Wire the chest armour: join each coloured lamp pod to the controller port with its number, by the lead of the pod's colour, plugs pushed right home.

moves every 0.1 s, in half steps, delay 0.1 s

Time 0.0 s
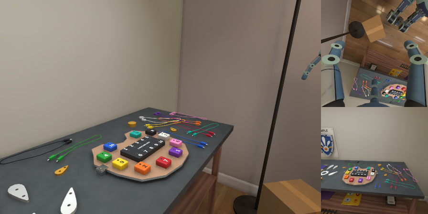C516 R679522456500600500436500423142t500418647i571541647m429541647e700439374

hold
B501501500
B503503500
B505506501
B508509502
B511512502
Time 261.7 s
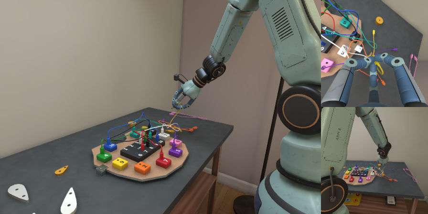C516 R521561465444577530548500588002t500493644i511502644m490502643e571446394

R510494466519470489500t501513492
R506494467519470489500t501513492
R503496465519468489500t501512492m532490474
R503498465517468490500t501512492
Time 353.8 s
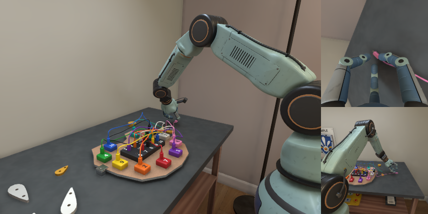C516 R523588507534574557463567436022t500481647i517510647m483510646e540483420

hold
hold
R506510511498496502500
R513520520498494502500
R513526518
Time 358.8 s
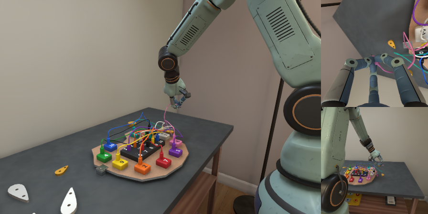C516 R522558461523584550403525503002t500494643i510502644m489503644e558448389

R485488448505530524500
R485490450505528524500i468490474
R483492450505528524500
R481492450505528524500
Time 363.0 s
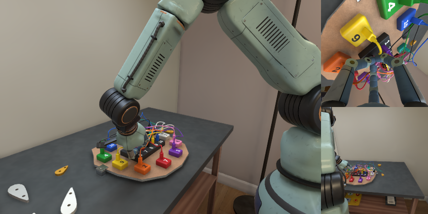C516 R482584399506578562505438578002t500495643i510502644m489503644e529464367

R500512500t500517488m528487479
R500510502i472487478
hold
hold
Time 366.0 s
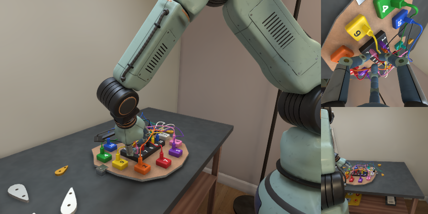C516 R482577396506579562505438578023t500480647i517510647m483510647e532461366

hold
hold
R499476490t500490500i509505500m491505500
R499450476
R501426464498504502500
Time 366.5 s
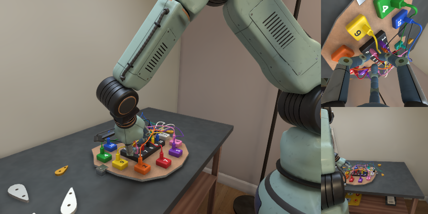C516 R481574394506578562505438578032t500475647i521512647m480512647e535458365

R506416467494508503500
R521426507491514505500
R536446554489518506500
R544468585487522508500
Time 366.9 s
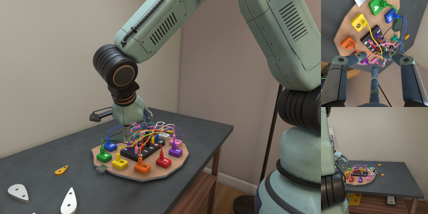C516 R483559390507581558511441580043t500471647i526515647m475515647e544452366

R545484595485524510500
R546490601485526510500
R546494601483526510500
R544496599483528510500
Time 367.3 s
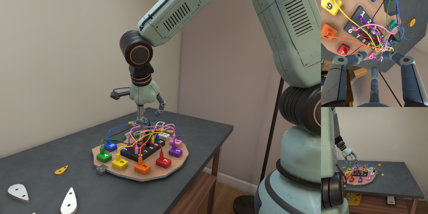C516 R494554412511588546531453583043t500471647i526515647m475515647e557446375

R544498601483528510500
R544502601484528512500
R544504599484530512500
R544512599484530512500
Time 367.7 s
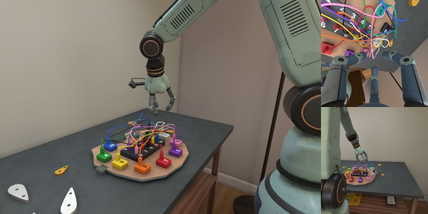C516 R503554431511594533550466580043t500471647i526515647m475515647e560445380

R541522597483528510500
R541534595483528510500
R538546588483526510500
R535560580485524510500
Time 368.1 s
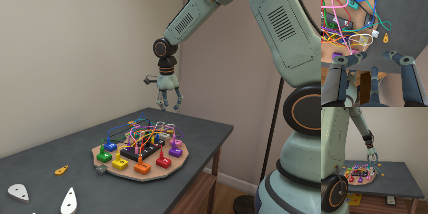C516 R512559452509598517569481570043t500471647i526515647m475515647e559449391

R528572573487524510500
R521584566487522510500
R513588555489520510500
R499578534493514507500
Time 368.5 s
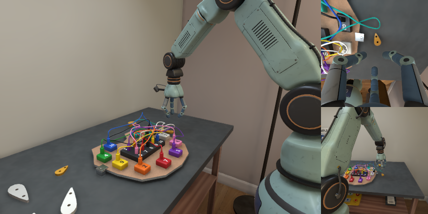C516 R519577469503600503583496556043t500471647i526515647m475515647e554462411

R486562514497508505500
R484542500
R488526498
R494512497500500500500
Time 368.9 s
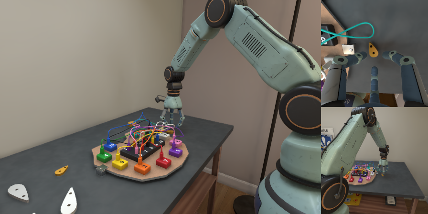C516 R517588472500600500586500551043t500471647i526515647m475515647e551468416

R498504498
hold
hold
hold
R502516500
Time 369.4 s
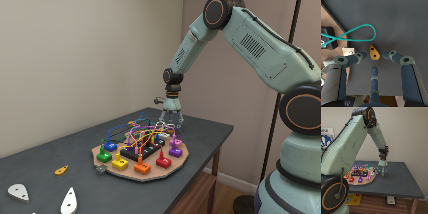C516 R516590472500600500586500551043t500471647i526515647m475515647e550469416

R502530500
R502530500
R500518500
R500508500
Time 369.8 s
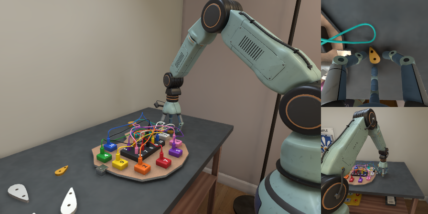C516 R516595471500600500586500551043t500471647i526515647m475515647e549472418

hold
hold
Rt500512500i489494500m511494500
hold
Rt500506499i494497499m506497499
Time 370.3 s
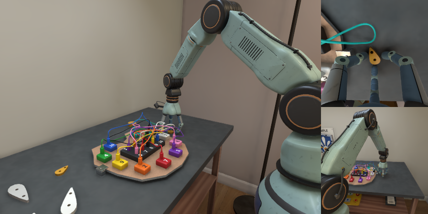C516 R516595471500600500586500551032t500477647i521512647m479512647e549472418

R500502500t500504498i494496497m506496497
Rt500507497i490494495m509494495
Rt500508496i488493494m511494494
Rm511495495
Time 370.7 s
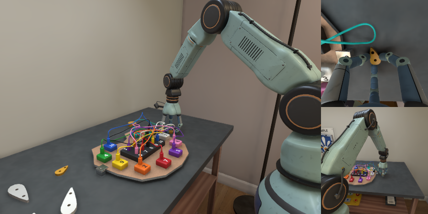C516 R516595471500600500586500551024t500480646i518511647m482510646e549472418

hold
hold
hold
Ri489493495
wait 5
R503498504500512500500
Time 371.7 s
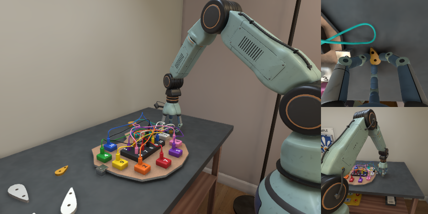C516 R516595471500600500586500551024t500481646i518510646m482509646e549472418

R505498509500526500500
R508498511500532500500
R510500511500532500500
R510500511500532500500
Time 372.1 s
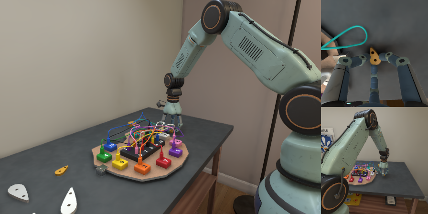C516 R517595473500600500594500535024t500481646i518510646m482509646e549472419

R508500511500532500500t500507498m511497496
R508500511500532500500
R508500511500532500500
R507500509500530500500
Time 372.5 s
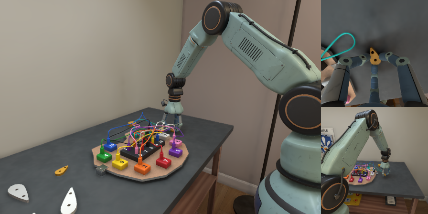C516 R519595476500600500600500508024t500481646i518510647m483510646e550473420

R507500509500530500500
R505500505500532500500
R502500502500532500500
R500500500500532500500
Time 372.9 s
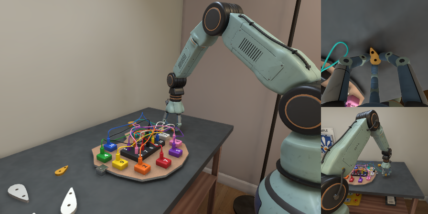C516 R520595477500600500599500488024t500481646i518510647m483510646e551473421

R500500500500532500500
R500502500498530500500
R500504500498528500500
R500502500500518500500
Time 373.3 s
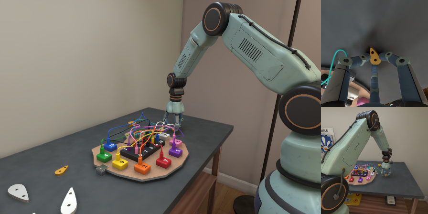C516 R520595477500600499593500463024t500481646i518510647m483510646e551473421

hold
hold
Rt500506498i491495496m507497497
Rt500502499i497498499m503499499
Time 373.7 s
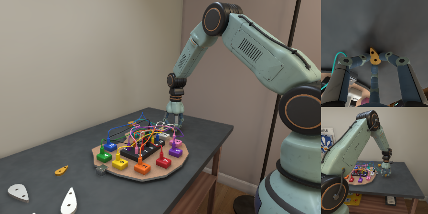C516 R520595477500600500592500460024t500481646i518510647m483510646e551473421

Rt500499500i501500500m499501500
Rt500497500i503502500m497502500
Rt500495500i504502500m496503500
Rt500487500i511506500m490506500
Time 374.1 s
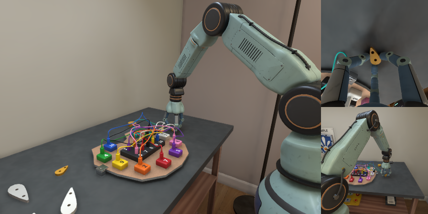C516 R520595477500600500592500460029t500478646i520511647m481512646e551473421

Rt500490500i510506500m491505500
Ri510506500m494503500
Ri506504500
Ri504503500
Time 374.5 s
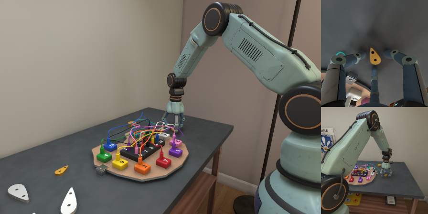C516 R520595477500600500592500460050t500467646i531517646m472517647e551473421

Ri502502500
Ri500501500
Ri499500500
Ri498499500
R500498500
R500486500i497498500
R500470502
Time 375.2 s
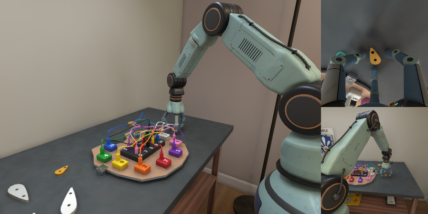C516 R520595477500600500592500460051t500467646i531518646m472517647e551473421

R506446503
R513426508i499499500
R522414511
R524414513
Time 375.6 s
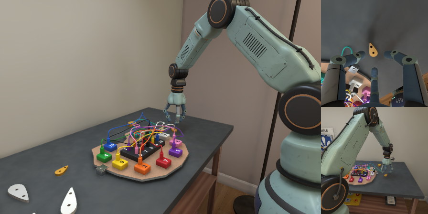C516 R523580479500600500592500460050t500467646i529517646m472517647e555466416

R524422515
R520440513
R513462508
R507480505
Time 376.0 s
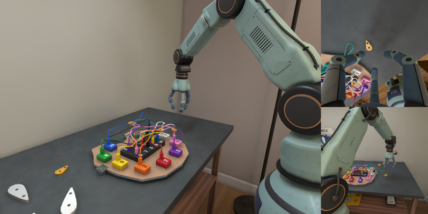C516 R527567481500600500592500460050t500467646i529517646m472517647e559461414

hold
R500498500
hold
hold
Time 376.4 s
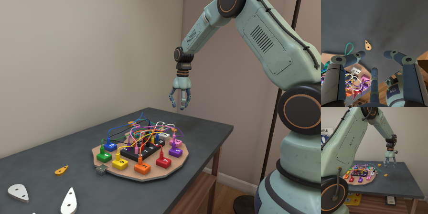C516 R527565482500600500592500460050t500467646i529517646m472517647e560460413

R500500500
hold
hold
hold
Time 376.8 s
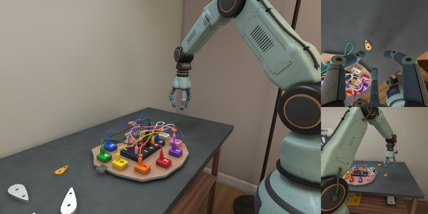C516 R527565482500600500592500460050t500467646i529517646m472517647e560460413

hold
hold
hold
hold
